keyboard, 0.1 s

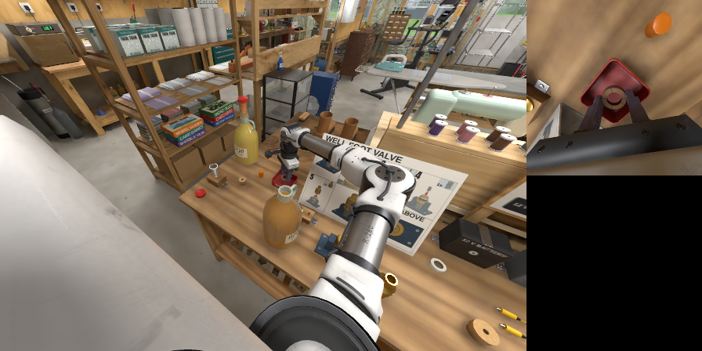R 102 564 573, -1 100 -1, -35 1 94, 40. Base. Camera 611, 0 70 72, 100 0 0

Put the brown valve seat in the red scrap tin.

> f7 x10
